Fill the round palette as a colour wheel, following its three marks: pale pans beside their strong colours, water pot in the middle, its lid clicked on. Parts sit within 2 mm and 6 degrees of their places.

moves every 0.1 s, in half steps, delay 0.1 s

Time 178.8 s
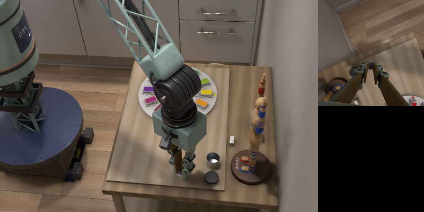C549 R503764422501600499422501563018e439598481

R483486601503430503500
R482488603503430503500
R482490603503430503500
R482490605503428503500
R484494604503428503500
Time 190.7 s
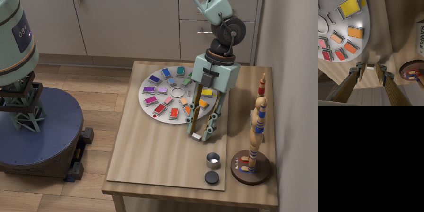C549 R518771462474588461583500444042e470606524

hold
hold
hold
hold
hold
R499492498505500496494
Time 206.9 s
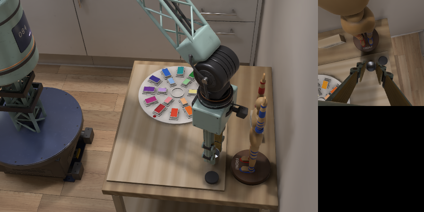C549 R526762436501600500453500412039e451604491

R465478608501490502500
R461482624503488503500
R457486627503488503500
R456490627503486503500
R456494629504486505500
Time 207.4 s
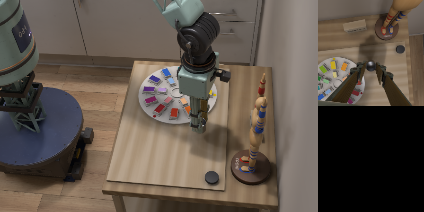C549 R517757464502600498462499407039e449584507

R458500629506488505500
R457506627506488505500
R460510615505488503500
R467512601503490503500
R474516574503492503500
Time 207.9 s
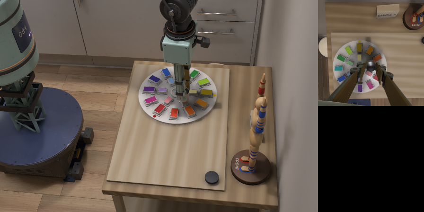C549 R506757497502600498473499404039e449571524

R483516551
R492520523505498503500
R500522506
R502518499
R502512499
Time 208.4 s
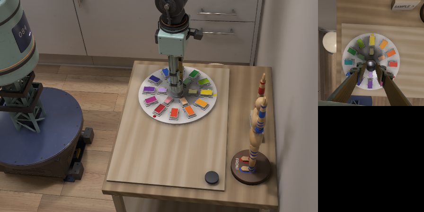C549 R502762509500600500477500403039e452572530

R500506500
hold
hold
hold
R500502500
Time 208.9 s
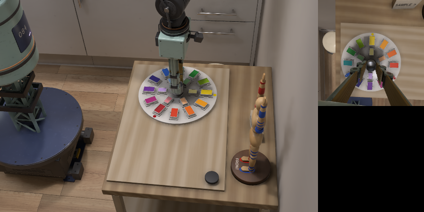C549 R502763509500600500477500403039e453573529

R500506500
R500510500
R500512500
R500508500
hold
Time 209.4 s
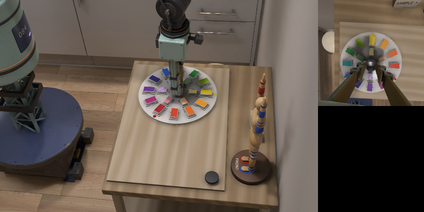C549 R502765509500600500477500403039e454575529

hold
R500500500500500500517
hold
hold
hold
R500496500
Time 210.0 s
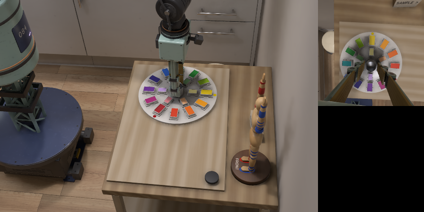C549 R502766509500600500477500403052e454575529

R500474500
R501454498
R506456477
R513478451500502500500
R522492417500506500500
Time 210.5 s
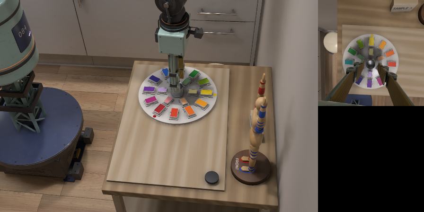C549 R502758507500600500477500403056e451570529

R527492392500506500500
R531494377500506500500
R532498372500508500500
R534500372498508499500
R533504370498508499500
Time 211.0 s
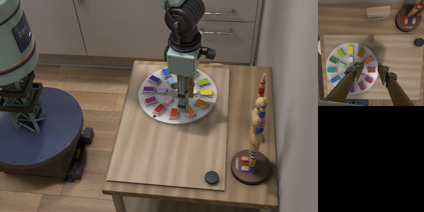C549 R509756483499600501473501404056e448577513

R533506370495508497500
R535512369495508497500
R534514372495506497500
R534518372495506497500
R531522383495506497500
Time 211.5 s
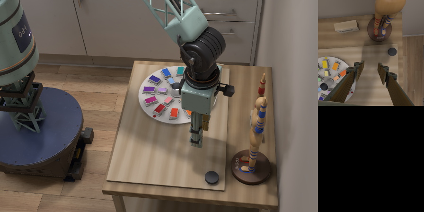C549 R518757448499600502466501406056e448594495

R527524399495506497500
R520526426
R514526448494504495500
R509528474
R504526493
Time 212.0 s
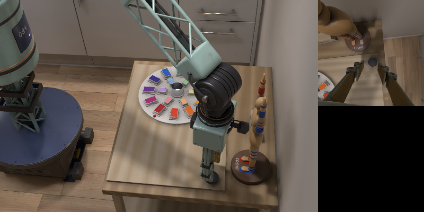C549 R524763421499600502461501408056e449614483

R501516502
hold
hold
hold
R502512499
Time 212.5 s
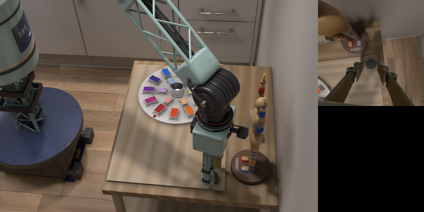C549 R525767420500600500461500408056e449616482

R502520499
R502522499
R500512500
R500506500
hold
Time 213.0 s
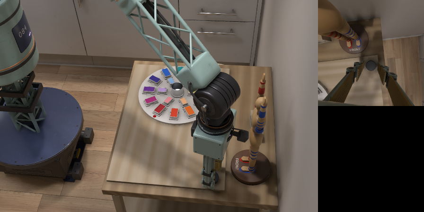C549 R525770420500600500461500408056e450619482

hold
R500500500500500500472
hold
hold
hold
hold
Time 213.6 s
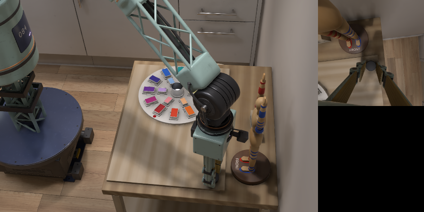C549 R525771420500600500461500408041e450619482

hold
R500498500
R500480500
R499462502
R492456523500498500500
R487466549501496502500
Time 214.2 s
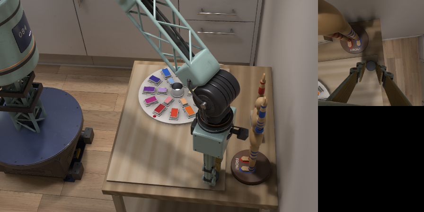C549 R525768420500600500461500408040e449615482

R480470583501492502500
R473472608501490502500
R467472624501490502500
R466476628503490503500
R466480628506488505500
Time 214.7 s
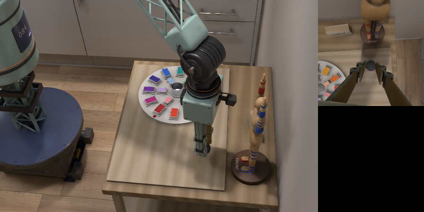C549 R519759443502600498467499406040e447593495

R466484628506488505500
R466488628506490505500
R466492628504490505500
R466494628504488505500
R466498628505488503500
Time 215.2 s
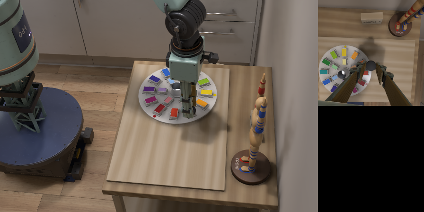C549 R510755477502600498477498403040e447575514

R471500617505490503500
R474504599505492503500
R482504574505494503500
R487508549505496503500
R495514524
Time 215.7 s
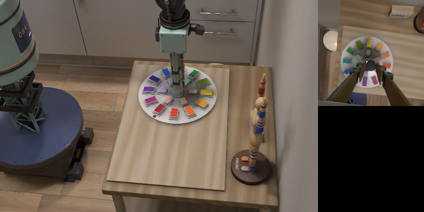C549 R503754504501600498485498401040e449567530

R500520506
R502520499
R500514500
hold
hold
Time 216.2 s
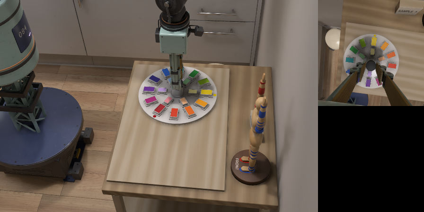C549 R502759509500600501486500401040e451570530

hold
R502504499
R502506499
R502510499
R502510499
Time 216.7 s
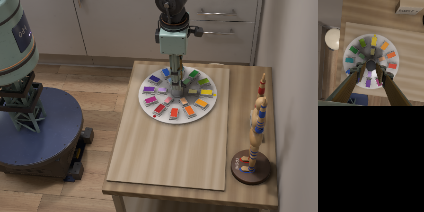C549 R502759509500600500486500401040e451570530

R500514500
R500516500
R500520500
R500524500
hold
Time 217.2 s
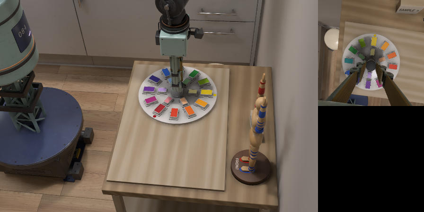C549 R502761509500600500486500401040e452572529

hold
R500514500
R500508500
R500506500
hold
hold
R500500500
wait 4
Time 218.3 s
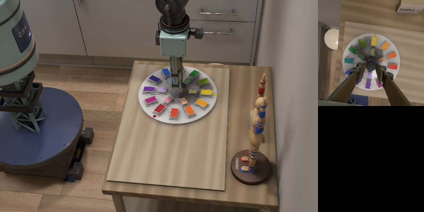C549 R502761509500600500486500401040e452572529

hold
hold
hold
R500500500500500500526
hold
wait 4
